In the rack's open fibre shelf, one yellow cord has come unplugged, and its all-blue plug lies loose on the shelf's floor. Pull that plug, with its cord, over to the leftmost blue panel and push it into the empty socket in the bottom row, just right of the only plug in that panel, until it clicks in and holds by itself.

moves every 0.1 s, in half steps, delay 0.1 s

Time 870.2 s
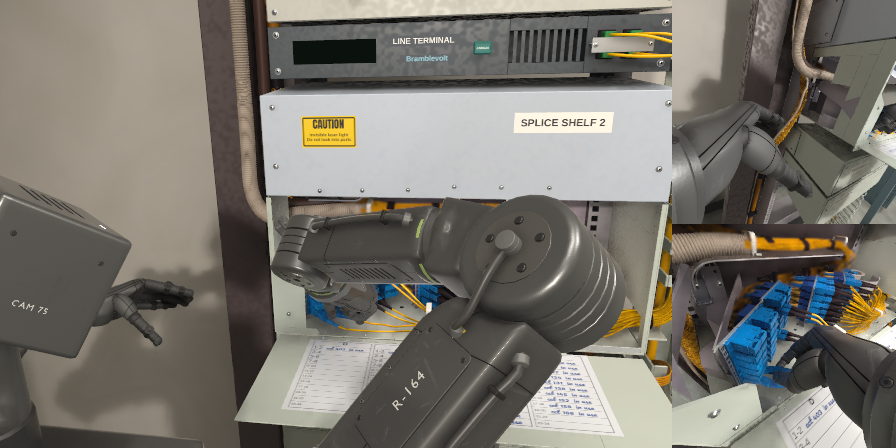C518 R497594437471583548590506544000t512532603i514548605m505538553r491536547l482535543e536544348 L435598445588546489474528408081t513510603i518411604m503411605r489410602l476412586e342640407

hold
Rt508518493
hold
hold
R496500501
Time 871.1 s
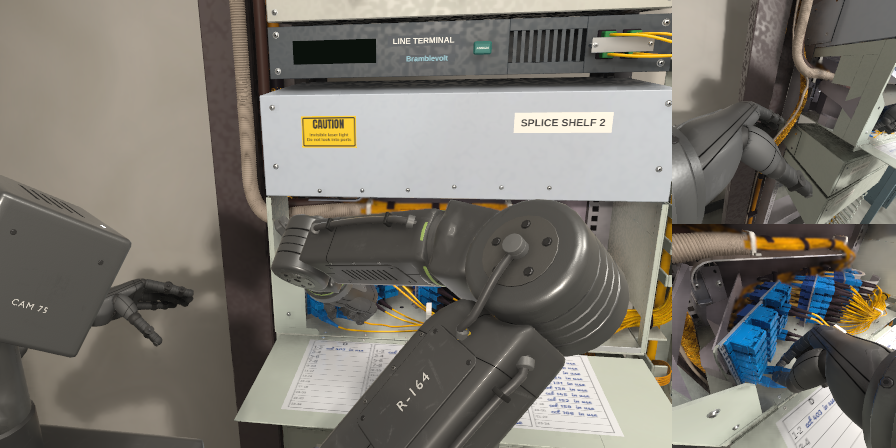C518 R497594437471583548589506544000t513532604i515548605m505538553r491536547l482535543e537545348 L435598445588546489474528408081t513510603i518411604m503411605r489410602l476412586e342640407

R502500493
R502502490
R504502489
hold
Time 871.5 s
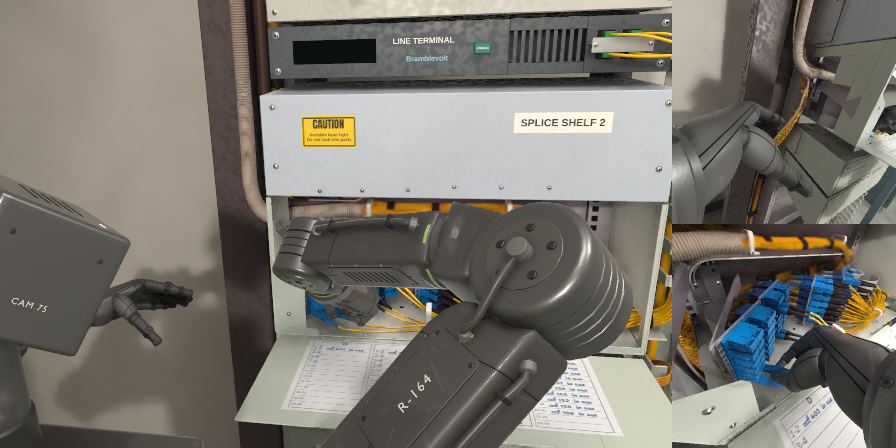C518 R497595436471583548589506544000t517532604i515548605m505538553r491536547l482535543e537545347 L434598445588546489474528408081t513510603i518411604m503411605r489410602l476412586e342640407

hold
R500498497 L499498498
hold
Rt501518492
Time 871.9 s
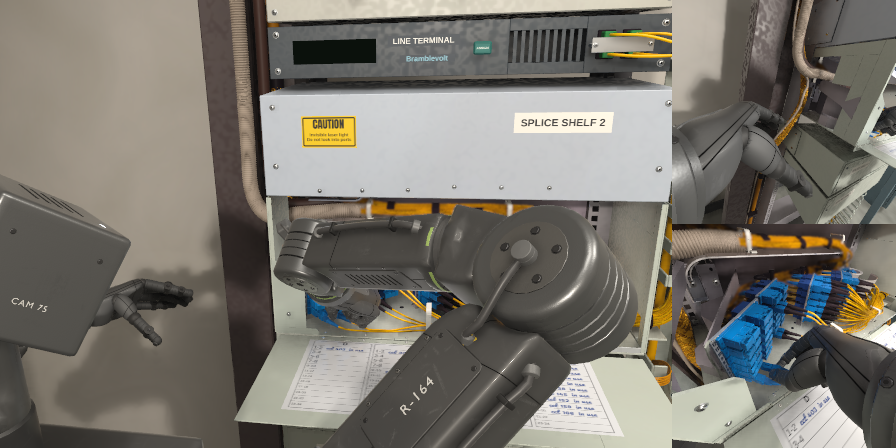C518 R498595435471583548590506544000t517532604i515548605m505538553r491536547l482535543e538545347 L434598445588546489474528408081t513510603i518411604m503411605r489410602l476412586e342640407

hold
R500498497502494499500
R500498497503482495500
R502498496503472492500
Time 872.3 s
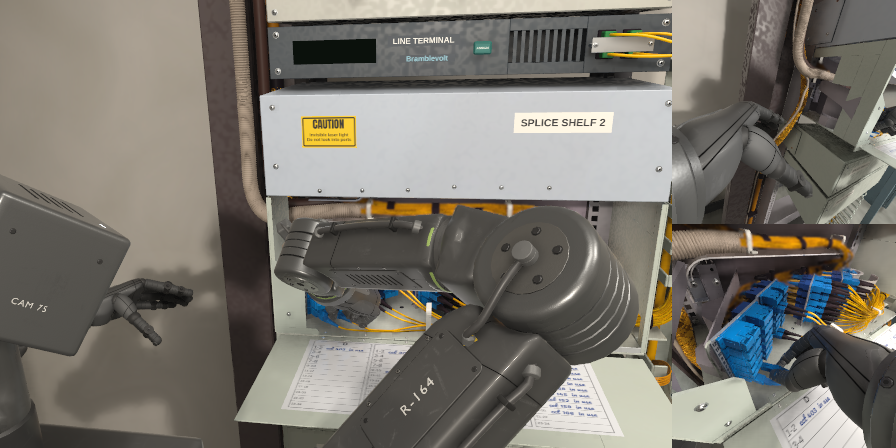C518 R498595435470583548588505547000t517532604i515548605m505538553r491536547l482535543e539546346 L434598445588546489474528408081t513510603i518411604m503411605r489410602l476412586e342640407

R502498496505466490500
R502498496505470490500t500517493
hold
hold
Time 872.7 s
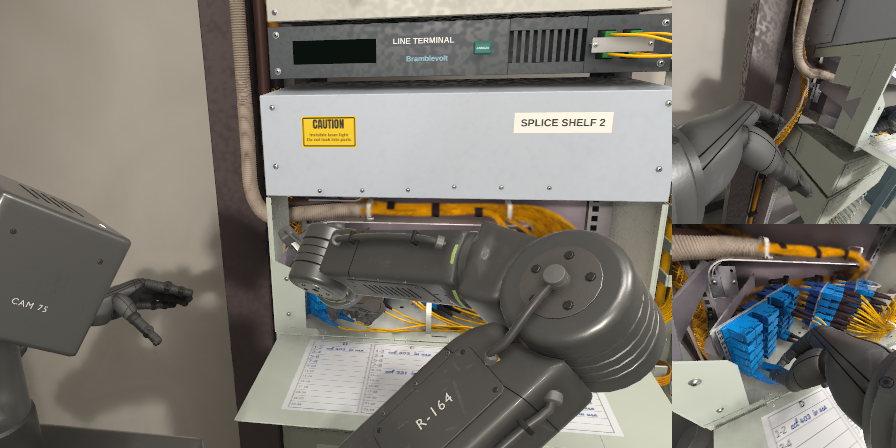C518 R498595435467583544579499561000t516532604i515548605m505538553r491536547l482535543e543550343 L434598445588546489474528408081t513510603i518411604m503411605r489410602l476412586e342640407

hold
hold
R497498500500498500500
R495498504499496498500
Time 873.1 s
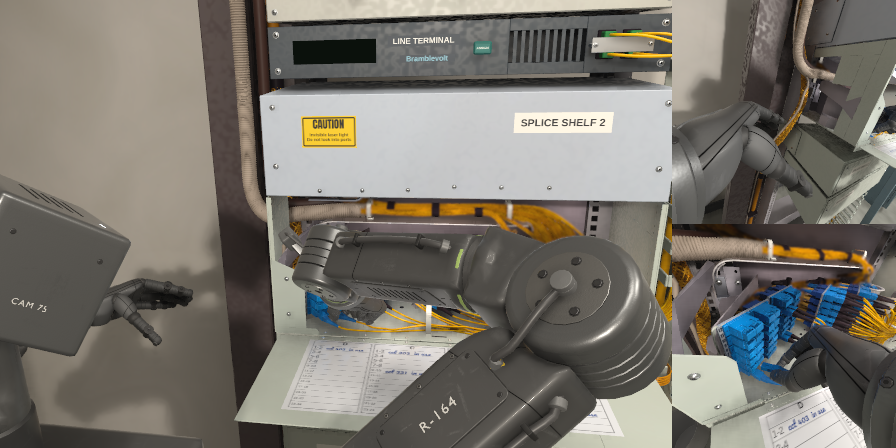C518 R498595435467583544579499562000t516532604i515548605m505538553r491536547l482535543e543551343 L434598445588546489474528408081t513510603i518411604m503411605r489410602l476412586e342640407

R494498505
R494500505
R494500505
R494500505
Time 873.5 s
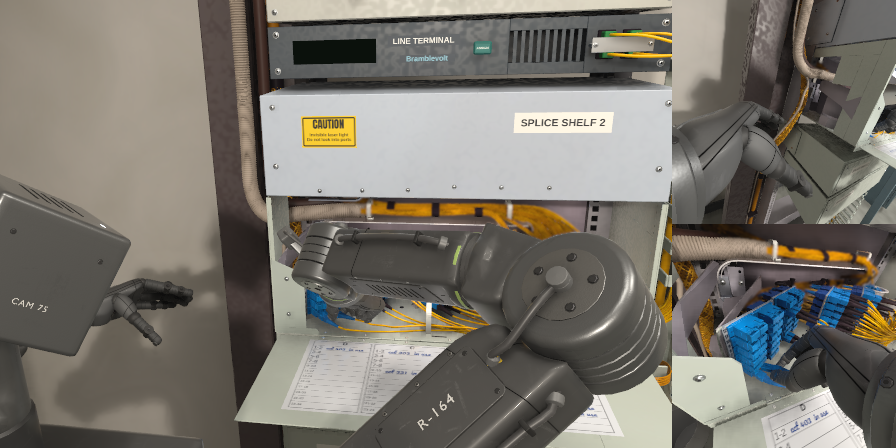C518 R497595436466584543578499563000t515532604i515548605m505538553r491536547l482535543e542550344 L434598445588546489474528408081t513510603i518411604m503411605r489410602l476412586e342640407

hold
hold
hold
R499498498 L499500498
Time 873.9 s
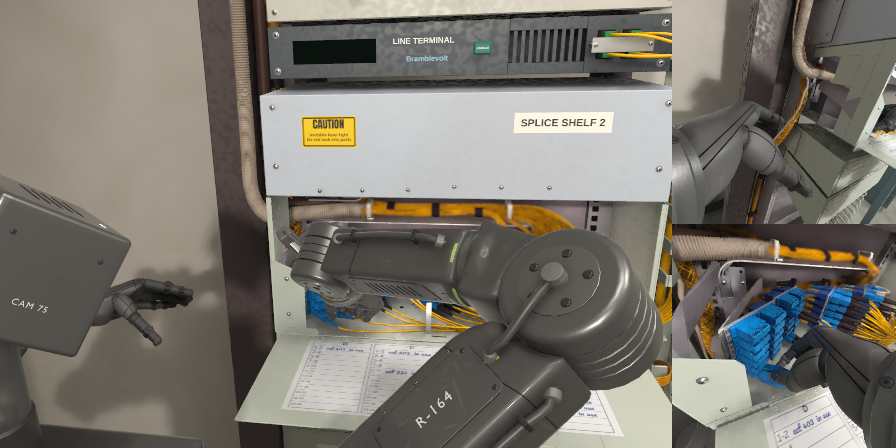C518 R497595436466584543578499563000t515532604i514548605m505538553r491536547l482535543e542550345 L434598445588546489474528408081t513510603i518411604m503411605r489410602l476412586e342640407

R502500496
hold
R500502497t501517493i503480491
R498502501
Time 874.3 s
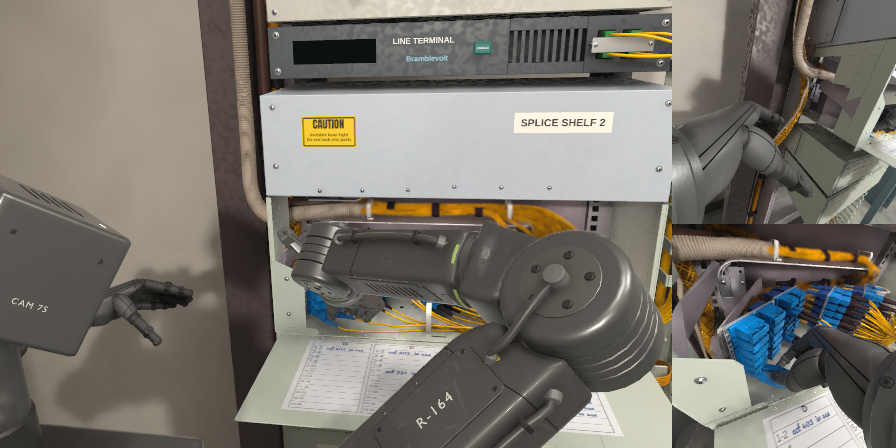C518 R497595436466584543578499563000t515532604i513548605m505538553r491536547l482535543e542550344 L434598445588546489474528408081t513510603i518411604m503411605r489410602l476412586e342640407

R497502503
R495500504
hold
hold
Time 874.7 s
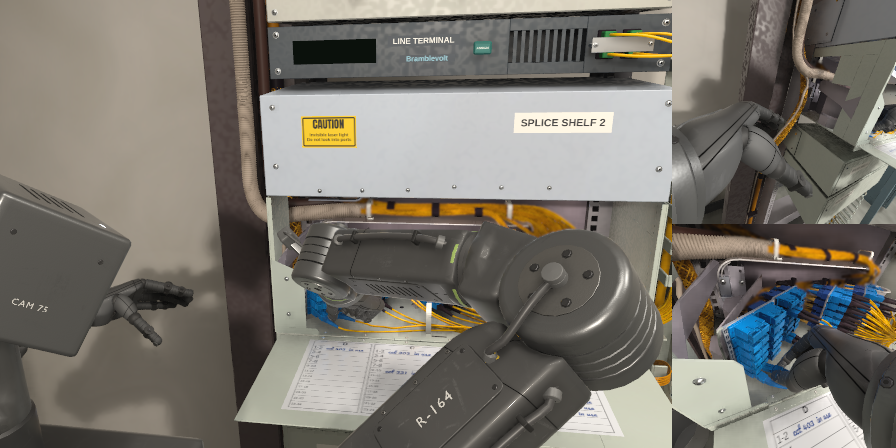C518 R497595437466584543578499563000t514532604i513549605m505538553r491536547l482535543e542550345 L435598445588546489474528408081t513510603i518411604m503411605r489410602l476412586e342640407

hold
R499500496
R501500492
hold
R496498493
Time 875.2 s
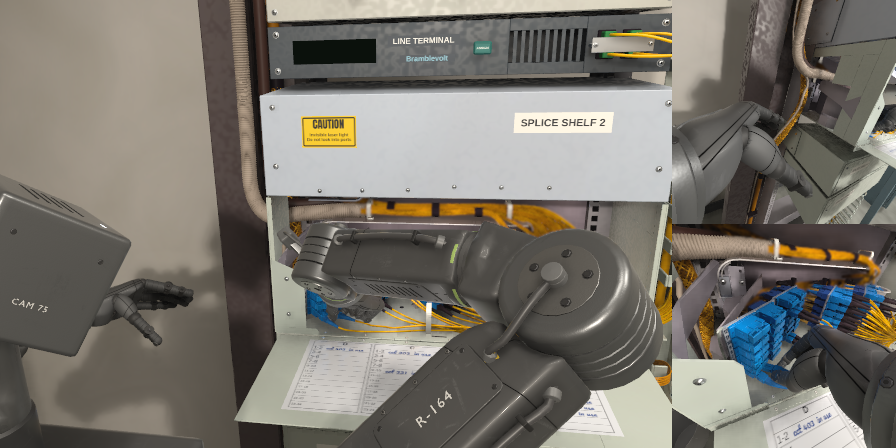C518 R497595436466584543578499563000t515532604i513549605m505538553r491536547l482535543e542550344 L434598445588546489474528408081t513510603i518411604m503411605r489410602l476412586e342640407

R494498500t499517493i504479490
R493498504
hold
R494500502
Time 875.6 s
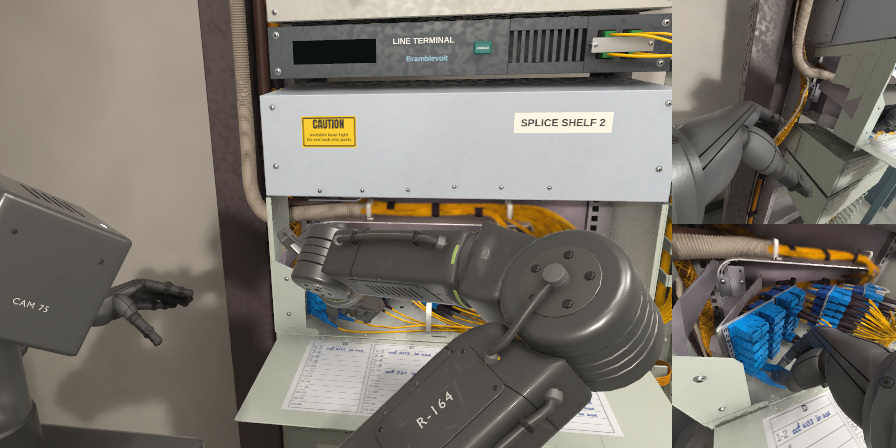C518 R497595436466584543578499563000t513532604i514549605m505538553r491536547l482535543e542549345 L435598445588546489474528408081t513510603i518411604m503411605r489410602l476412586e342640407

hold
hold
R497496500495490497500
R502494499492484494500
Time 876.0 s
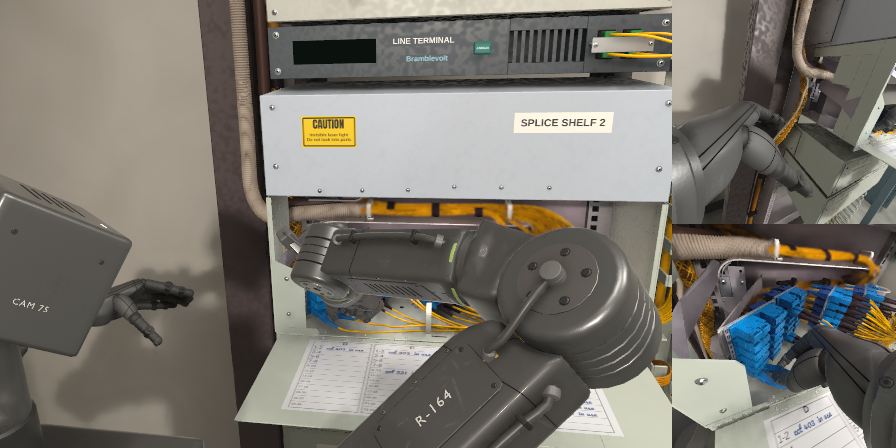C518 R497595437467584543578499563000t513532604i514549605m505538553r491536547l482535543e542549345 L435598445588546489474528408081t513510603i518411604m503411605r489410602l476412586e342640407

R503494497491480492500
R505494496493484492500
R503496495496488495500
hold
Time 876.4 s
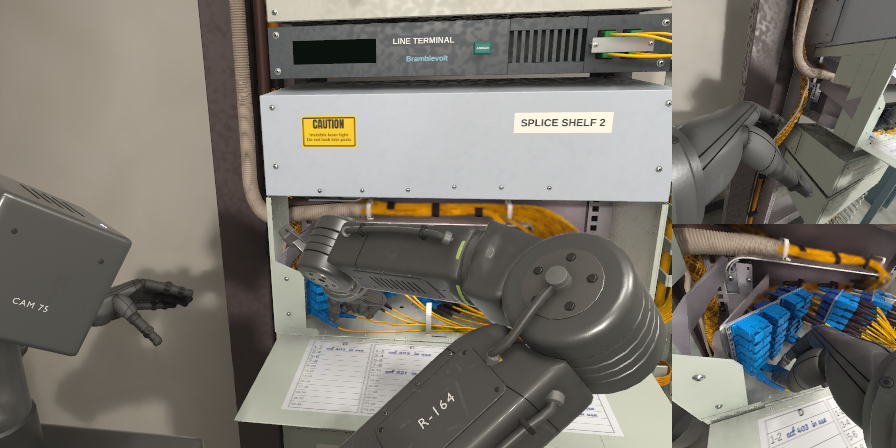C518 R498594436466587536572499570000t513532604i514548605m505538553r491536547l482535543e543551344 L434598445588546489474528408081t513510603i518411604m503411605r489410602l476412586e342640407

hold
hold
R499498498
hold
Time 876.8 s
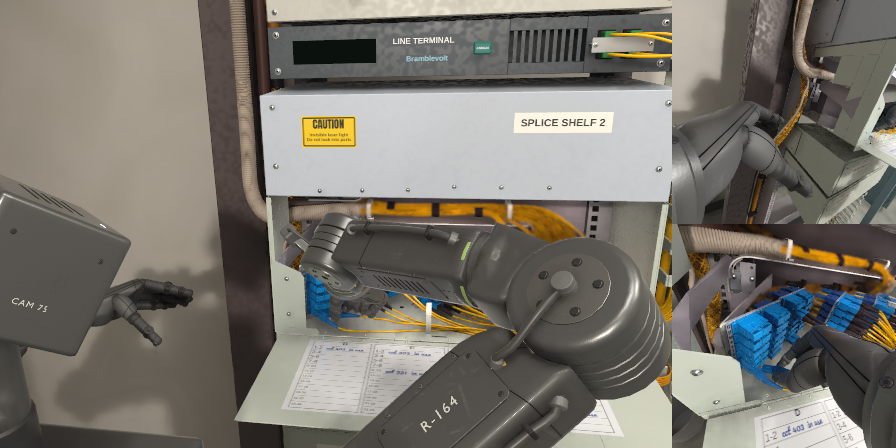C518 R498594436466587535570499571000t513532604i514548605m505538553r491536547l482535543e543551344 L434598445588546489474528408081t513510603i518411604m503411605r489410602l476412586e342640407

hold
R499496496503510500500
R499494493506518500500
R498494494506524500500
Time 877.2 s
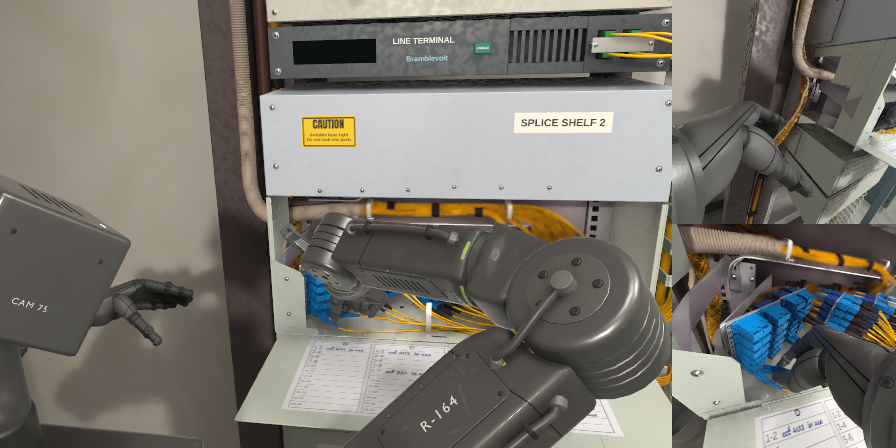C518 R498594436467587536572499570000t512532604i514548605m505538553r491536547l482535543e543550344 L435598445588546489474528408081t513510603i518411604m503411605r489410602l476412586e342640407

R495498494505524503500t503517493
R496500495504518502500
hold
R499498498
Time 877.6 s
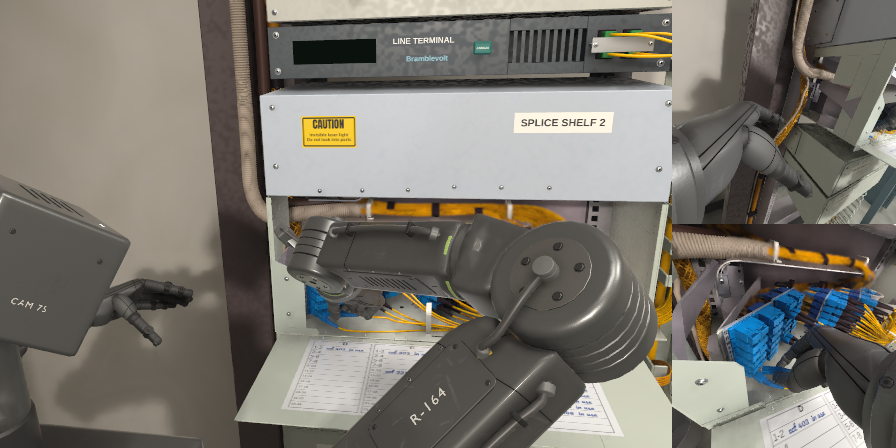C518 R498594436471585543580498560000t512532604i514548605m505538553r491536547l482535543e540547345 L434598445588546489474528408081t513510603i518411604m503411605r489410602l476412586e342640407

hold
hold
Rt504518493
hold
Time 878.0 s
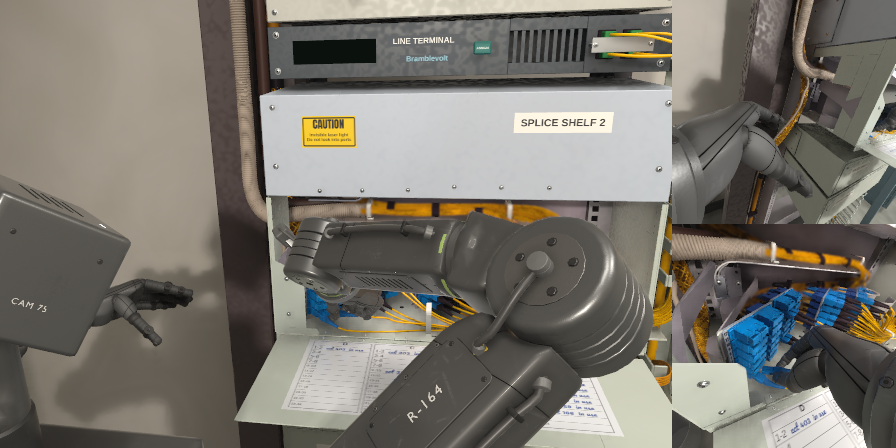C518 R498594436471585543580497560000t512532604i514548605m505538553r491536547l482535543e540547345 L434598445588546489474528408081t513510603i518411604m503411605r489410602l476412586e342640407

R498498501500502500500
R498498504
R497498508
R495498510
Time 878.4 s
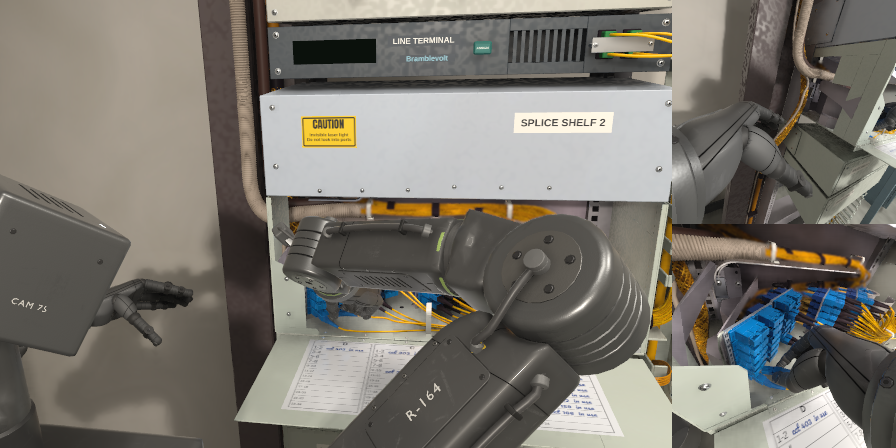C518 R498594436471586543581498559000t512531604i514548605m505538553r491536547l482535543e539547345 L434598445588546489474528408081t513510603i518411604m503411605r489410602l476412586e342640407

R494498508
R494498505
Rt506518493i503481491
hold
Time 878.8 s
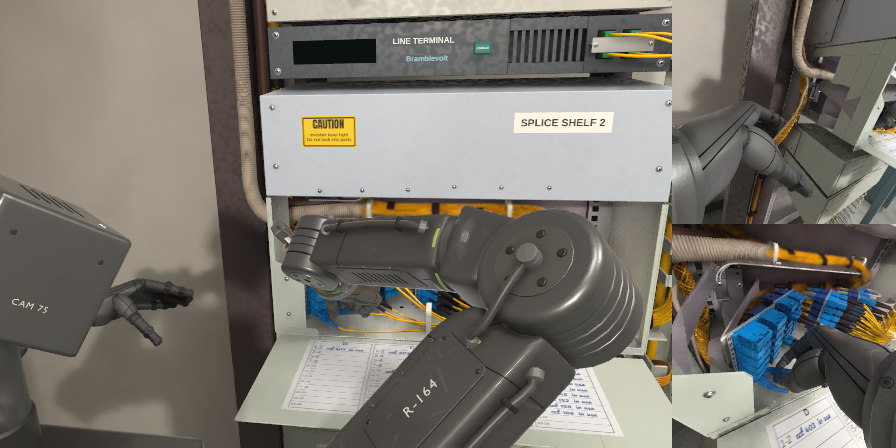C518 R497594437471586543581498559000t511532604i514548605m505538553r491536547l482535543e538546347 L435598445588546489474528408081t513510603i518411604m503411605r489410602l476412586e342640407

hold
R499500496500500500500
R501500492497502503500t508518492
R502502493492504507500
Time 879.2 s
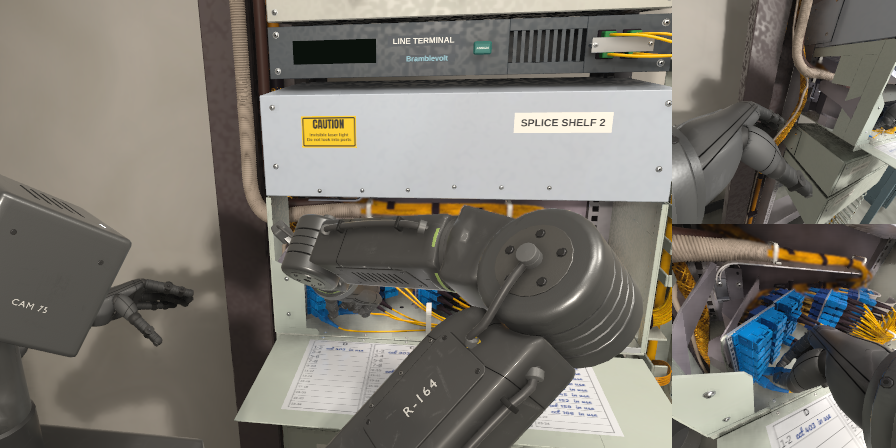C518 R497594437471586543581498559000t512531604i514548605m505538553r491536547l482535543e538546346 L435598445588546489474528408081t513510603i518411604m503411605r489410602l476412586e342640407

R500500494488504511500
R499500498
R497498503494502505500
R495500507
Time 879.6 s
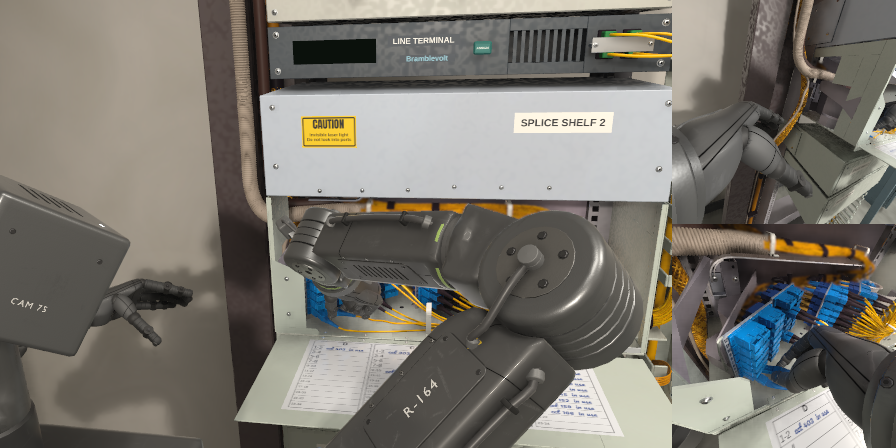C518 R497594437468586539582505557000t514531604i514548605m505538553r491536547l482535543e539546347 L434598445588546489474528408081t513510603i518411604m503411605r489410602l476412586e342640407

R494498508
hold
hold
hold
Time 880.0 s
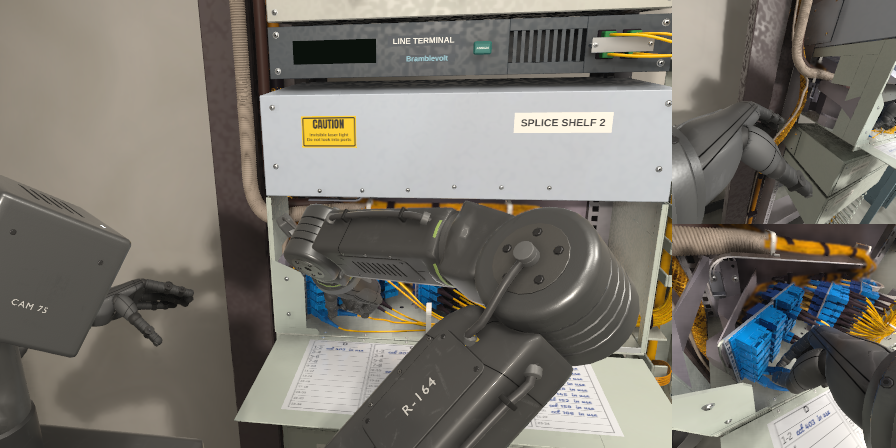C518 R497594437468586538582505557000t512532604i514548605m505538553r491536547l482535543e538546348 L435598445588546489474528408081t513510603i518411604m503411605r489410602l476412586e342640407

hold
R497500500503500500500
R499500496503498497500
R499498496505498496500
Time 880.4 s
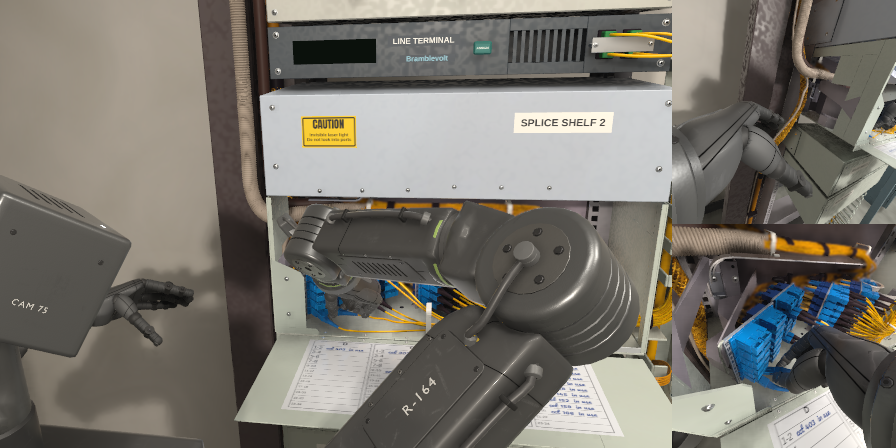C518 R497594437468586539582504557000t512531604i514548605m505538553r491536547l482535543e538546347 L435598445588546489474528408081t513510603i518411604m503411605r489410602l476412586e342640407

R497496497505498496500
R496494501
R494496505
hold
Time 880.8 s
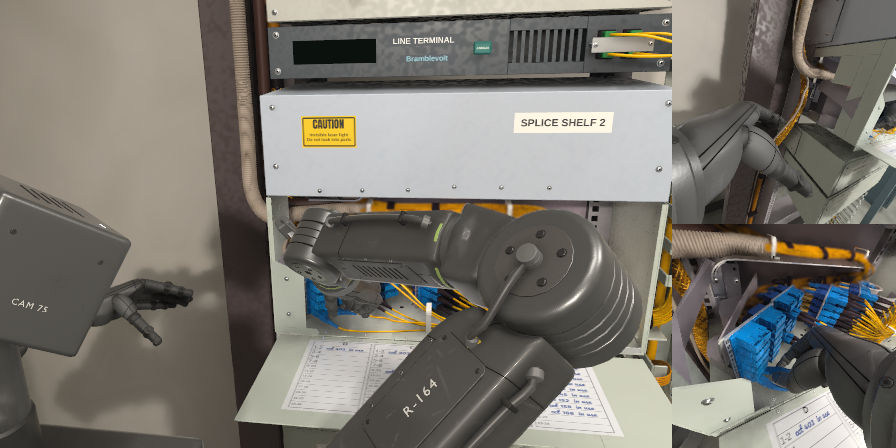C518 R497593437469586540582503558000t512532604i514548605m505538553r491536547l482535543e538546347 L435598445588546489474528408081t513510603i518411604m503411605r489410602l476412586e342640407

R494498505
hold
hold
Rt508518493
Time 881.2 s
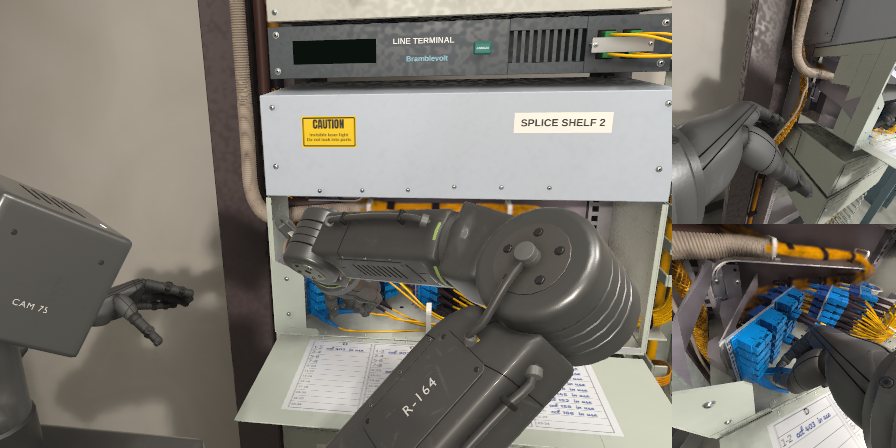C518 R497593437469586540582503558000t511532604i514548605m505538553r491536547l482535543e538546347 L435598445588546489474528408081t513510603i518411604m503411605r489410602l476412586e342640407

hold
R494498500
R498498494
R499498493503500500500
R500498494504500502500
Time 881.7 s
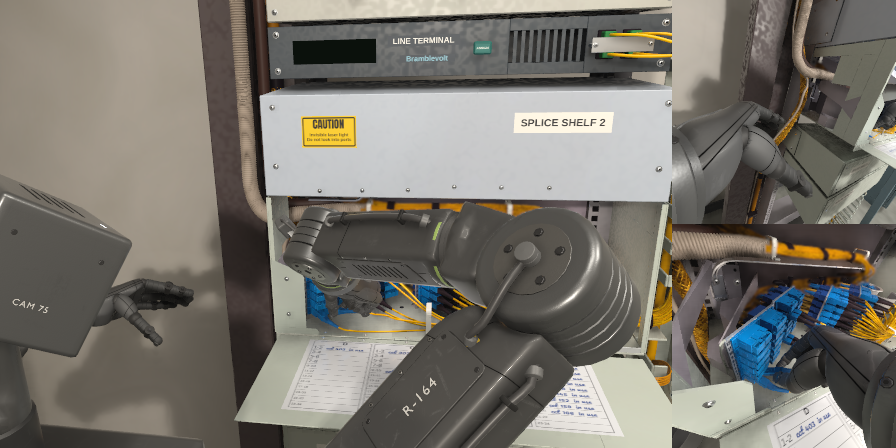C518 R497593437469586540582503558000t513531604i514548605m505538553r491536547l482535543e538546346 L435598445588546489474528408081t513510603i518411604m503411605r489410602l476412586e342640407

R499496498505500503500
R495498504
R492498507t502520492
hold
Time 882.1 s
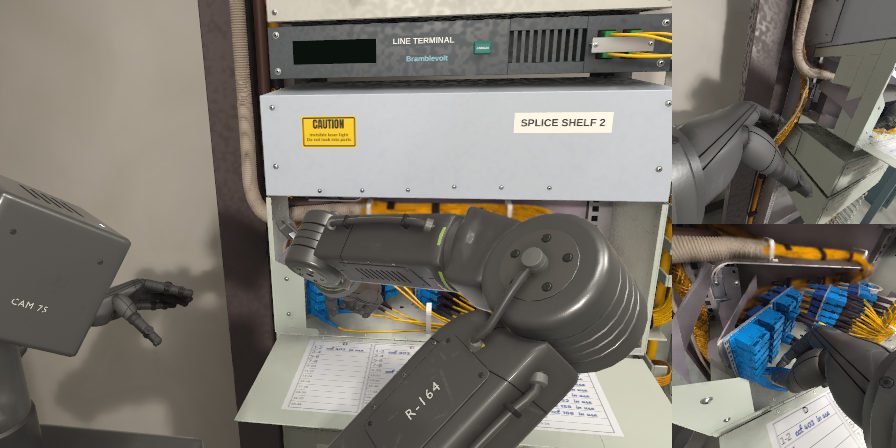C518 R497593437468585542582503558000t513531604i514548605m505538553r491536547l482535543e539547346 L435598445588546489474528408081t513510603i518411604m503411605r489410602l476412586e342640407

hold
hold
R496498501
hold
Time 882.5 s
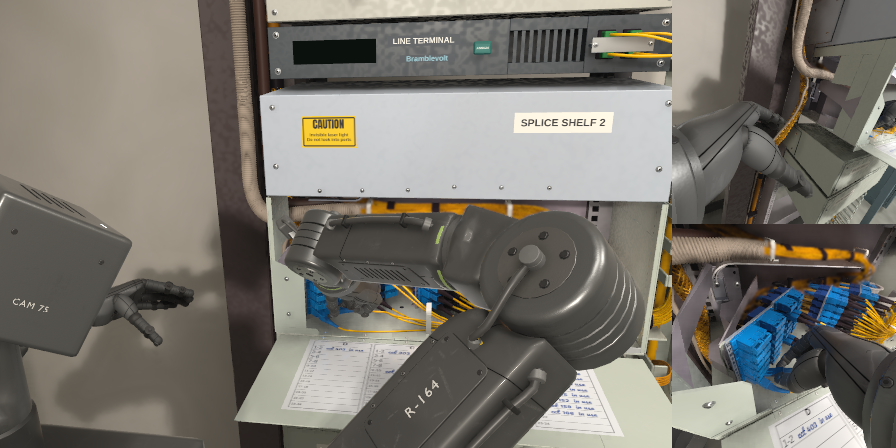C518 R497593438468585542582503558000t509532604i514548605m505538553r491536547l482535543e539546346 L435598445588546489474528408081t513510603i518411604m503411605r489410602l476412586e342640407

R497498500
R500498494500494500500
R505500490500488500500
R506500489500478500500
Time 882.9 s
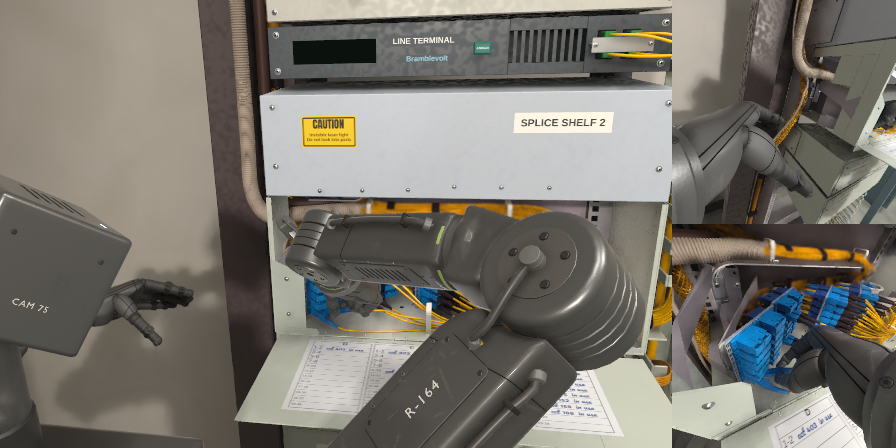C518 R497593437467585541580503560000t510532604i514548605m505538553r491536547l482535543e540547346 L434598445588546489474528408081t513510603i518411604m503411605r489410602l476412586e342640407

R509500489500472500500
R509500492500476500500
hold
Rt503520492
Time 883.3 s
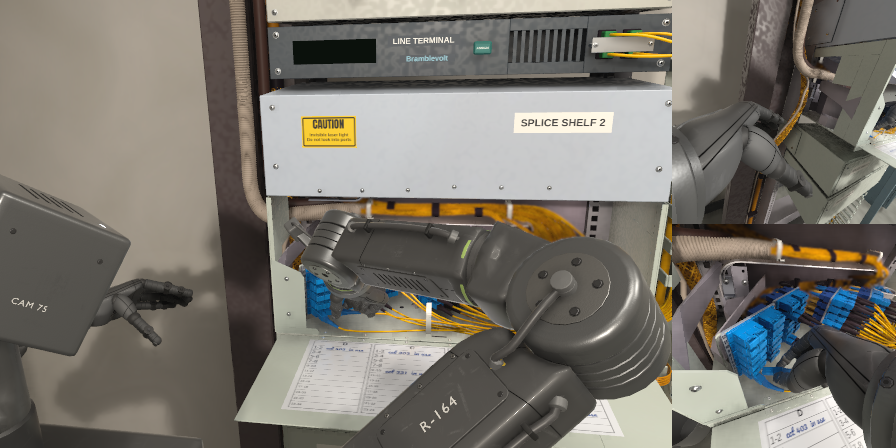C518 R499593436462585537572503569000t511532604i514548605m505538553r491536547l482535543e544552343 L435598445588546489474528408081t513510603i518411604m503411605r489410602l476412586e342640407

R499498498
hold
hold
R499500498498508501500
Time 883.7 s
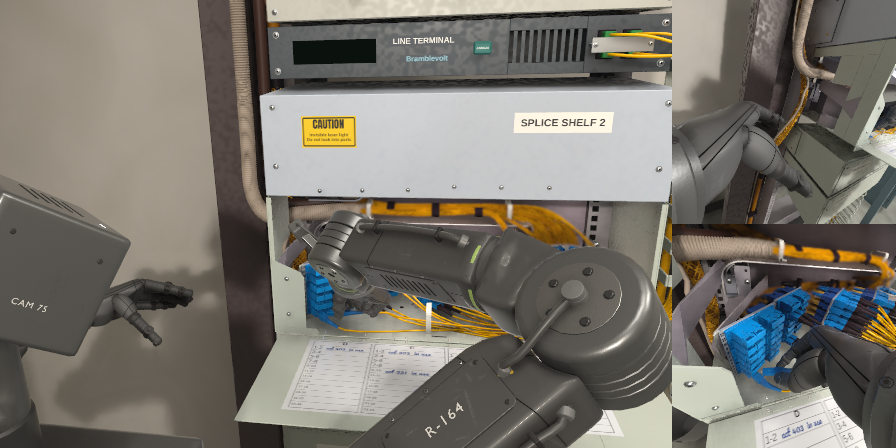C518 R499593436461585536572503570000t509532604i514548605m505538553r491536547l482535543e545553343 L434598445588546489474528408081t513510603i518411604m503411605r489410602l476412586e342640407

R499502498497518500500
R500504500496526501500e477476520
R497504500496530501500
hold
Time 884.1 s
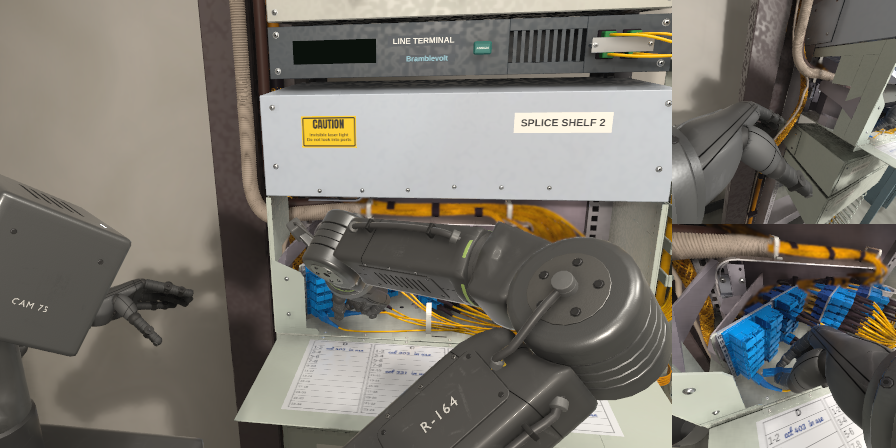C518 R499594436464585538578504563000t509532604i514548605m505538553r491536547l482535543e542549345 L434598445588546489474528408081t513510603i518411604m503411605r489410602l476412586e342640407

R499500498498512501500
hold
hold
hold
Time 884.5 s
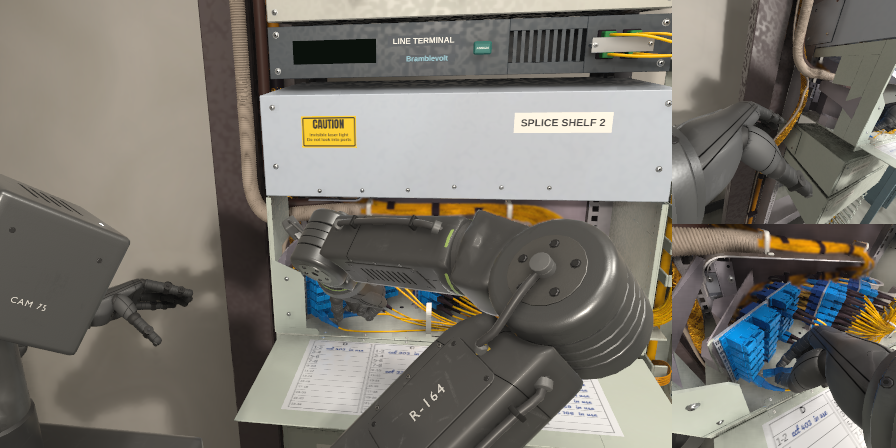C518 R499594436466585540582506557000t508532604i514548605m505538553r491536547l482535543e541548346 L434598445588546489474528408081t513510603i518411604m503411605r489410602l476412586e342640407

hold
R497498497492500499500t506517493i502484493
R496496495483500499500t506515494i502485494
Rt506514495i502487495
R495496497t505513495
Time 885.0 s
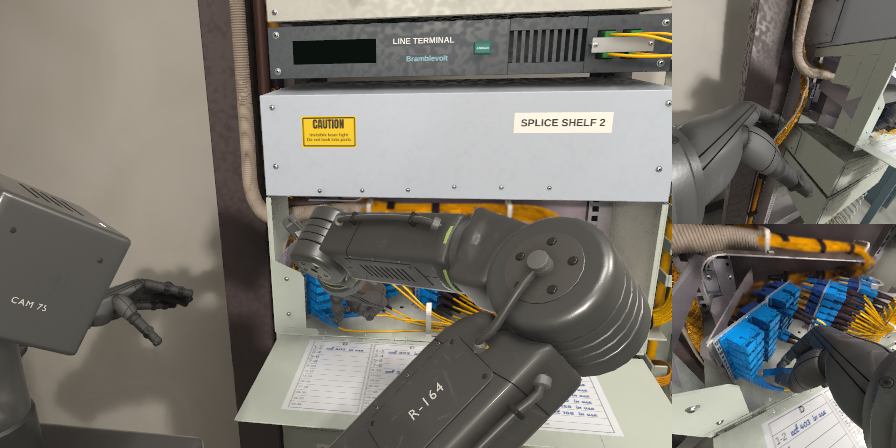C518 R499594436467588535582509556000t509532604i514548605m505538553r491536547l482535543e539547347 L434598445588546489474528408081t513510603i518411604m503411605r489410602l476412586e342640407

Ri502487495
R497498497t505512496i502488496
Rt504512496
hold
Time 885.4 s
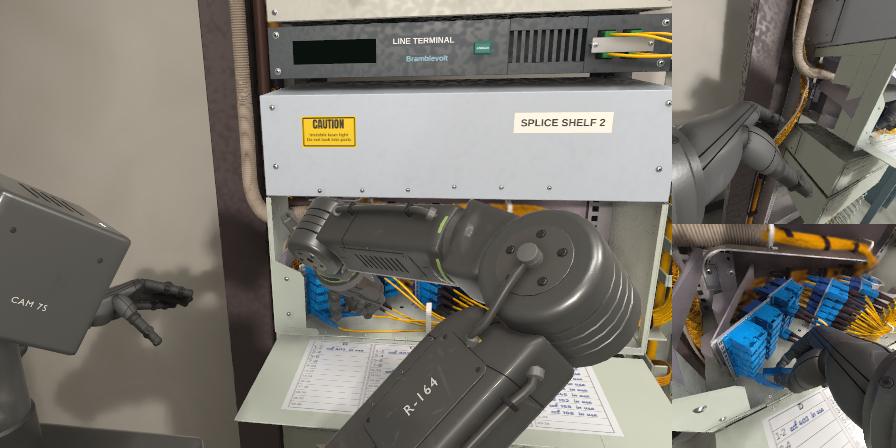C518 R498594436467588533582509556000t510532604i514549605m505538553r491536547l482535543e539546347 L434598445588546489474528408081t513510603i518411604m503411605r489410602l476412586e342640407

Rt503511496
hold
R500498500i501488495
R503498503
R502500506
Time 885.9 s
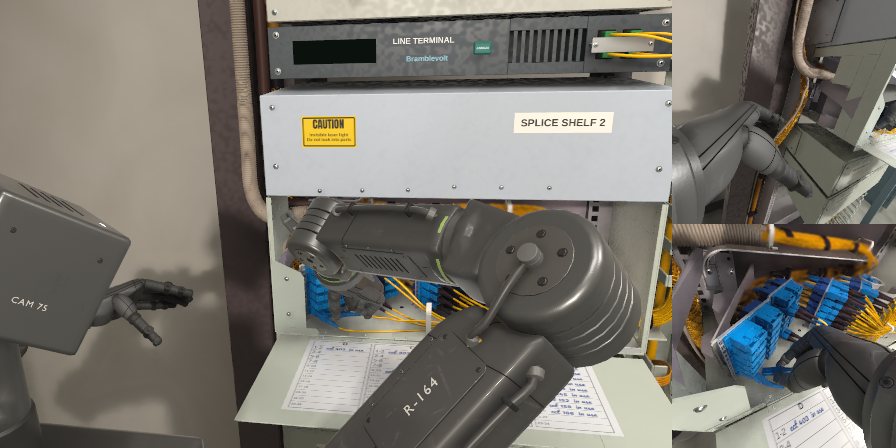C518 R498594436467588534582509556000t510532604i514549605m505538553r491536547l482535543e539546347 L434598445588546489474528408081t513510603i518411604m503411605r489410602l476412586e342640407

R501500510
R498500510
R494498508
R494498505
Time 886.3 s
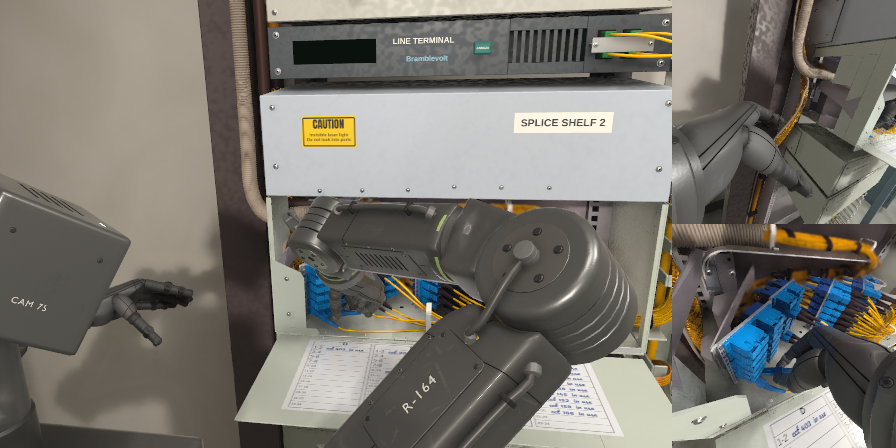C518 R498594438467588533582510556000t510532604i514549605m505538553r491536547l482535543e538546349 L434598445588546489474528408081t513510603i518411604m503411605r489410602l476412586e342640407

R494498502
Rt502511497
hold
hold
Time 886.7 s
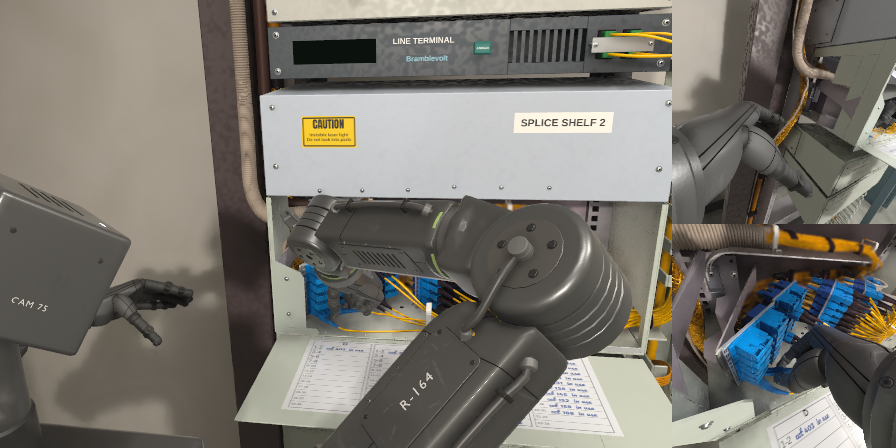C518 R498594438467588534582509556000t509532604i514549605m505538553r491536547l482535543e538546349 L435598445588546489474528408081t513510603i518411604m503411605r489410602l476412586e342640407

R497500497
R496500495
R495500494
hold
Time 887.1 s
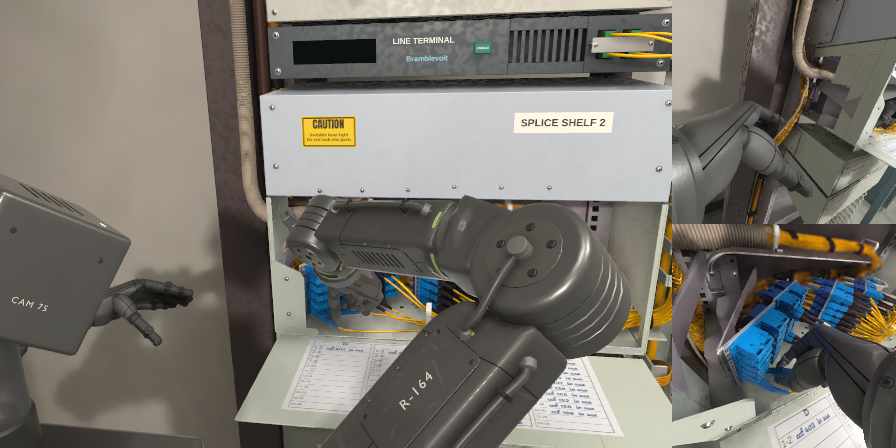C518 R498594438467588534582509556000t509532604i514549605m505538553r491536547l482535543e538546349 L434598445588546489474528408081t513510603i518411604m503411605r489410602l476412586e342640407

R493498495
hold
hold
R497500497
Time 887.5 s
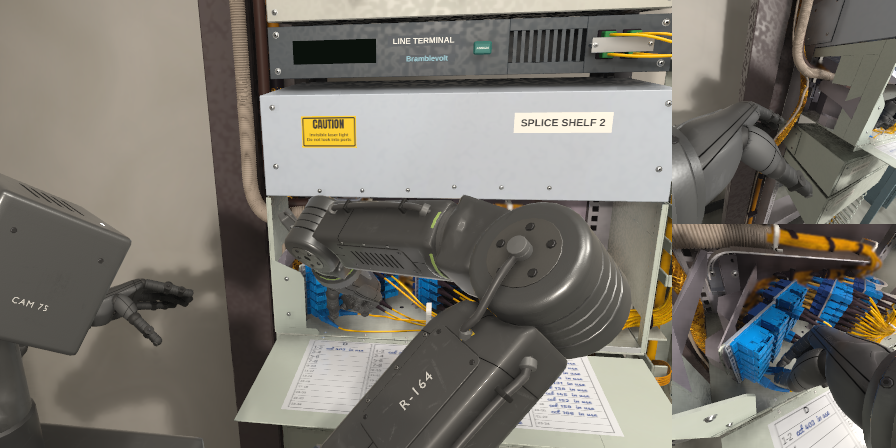C518 R497594438467588534582509556000t509532604i514549605m505538553r491536547l482535543e537545349 L435598445588546489474528408081t513510603i518411604m503411605r489410602l476412586e342640407

hold
hold
R499500496
R500500494
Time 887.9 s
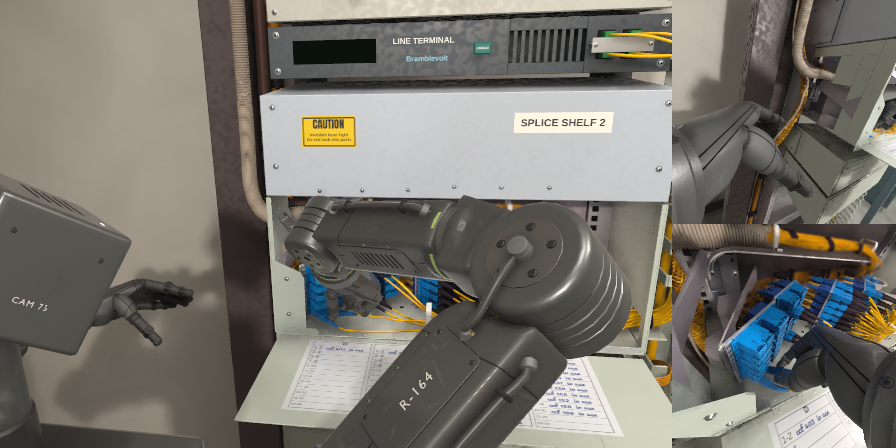C518 R497594438467588534582509556000t509532604i514549605m505538553r491536547l482535543e537546349 L435598445588546489474528408081t513510603i518411604m503411605r489410602l476412586e342640407

hold
hold
hold
R500498497500492500500
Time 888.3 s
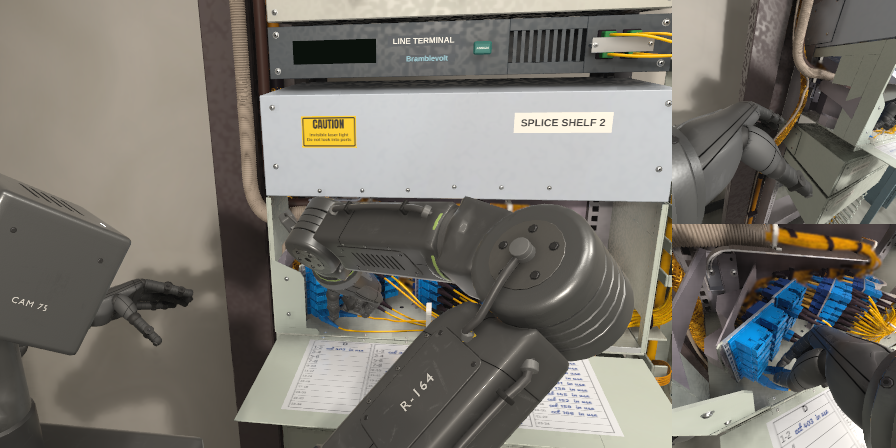C518 R497594437467588534582509556000t510532604i514549605m505538553r491536547l482535543e538546348 L434598445588546489474528408081t513510603i518411604m503411605r489410602l476412586e342640407

R500498497500486500500
R500498497500486500500
hold
hold
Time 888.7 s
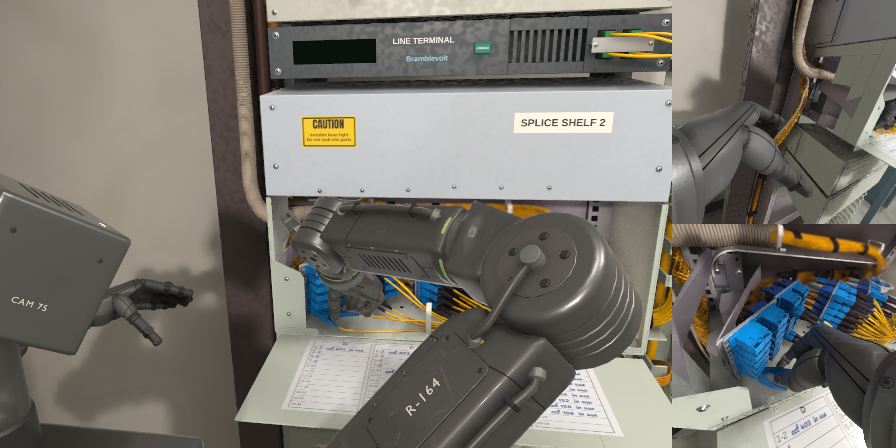C518 R498594437465588531578509561000t509532604i514549605m505538553r491536547l482535543e540547348 L434598445588546489474528408081t513510603i518411604m503411605r489410602l476412586e342640407

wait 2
R498498501
R498498504
R497500508
R494500508
